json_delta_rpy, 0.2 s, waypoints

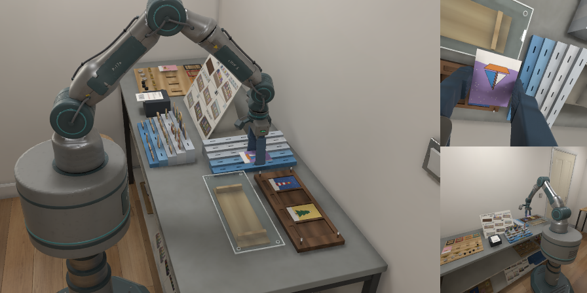R 600 59 129, -3 15 -99, -14 98 15, 71. Base. Camera 299 -1288 974, 12 85 -52, 99 -12 3

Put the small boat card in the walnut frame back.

{"arm": {"position": {"x": 35.2, "y": -61.1, "z": -10.1}, "rotation": {"roll": -0.5, "pitch": -0.2, "yaw": 0.0}, "grip": 0.77}, "base": {"forward": 0.0, "left": -0.2, "turn_left": 0.0}}
